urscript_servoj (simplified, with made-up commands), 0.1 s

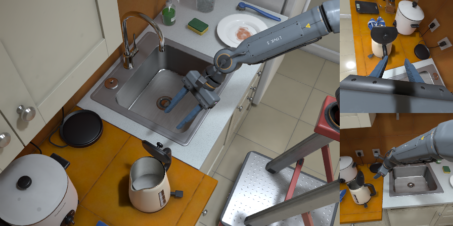R joints -25 10 116 -133 -23 -80, 556 340 1196, 40 51 -76, 88 -45 17, 60. Torso joints 732. Camera 279 930 2189, 25 -50 -83, -89 -46 1
servoj([-0.4387, 0.1705, 2.0332, -2.3296, -0.4061, -1.3934])
rq_move(135)
set_torso([0.732])

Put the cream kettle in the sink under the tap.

servoj([-0.4294, 0.2619, 1.9522, -2.3826, -0.5447, -1.4311])
